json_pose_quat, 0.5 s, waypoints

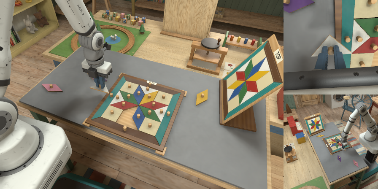R 443 -80 88, 1 0 -100, -6 -100 0, 12. Camera -98 -437 680, 66 21 -72, 30 -95 1
{"arm": {"position": [0.443, -0.080, 0.088], "rotation": [0.002, -1.000, 0.028, -0.003], "gripper": 0.012}}

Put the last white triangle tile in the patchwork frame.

{"arm": {"position": [0.350, -0.219, 0.086], "rotation": [-0.001, -0.999, 0.043, 0.000], "gripper": 0.006}}
